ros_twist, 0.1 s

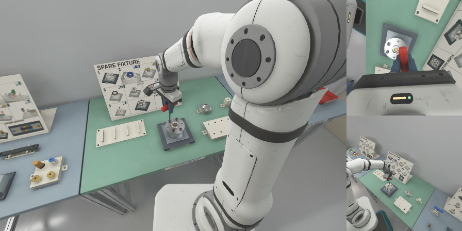R 444 167 1016, 0 0 -100, 77 64 0, 17. Camera 1 150 1489, 65 0 -76, 0 -100 0

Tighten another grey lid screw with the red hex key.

twist: {linear: {x: 0.000, y: 0.000, z: 0.000}, angular: {x: -0.01, y: -0.02, z: -2.05}}
gripper: {position: 0.000}
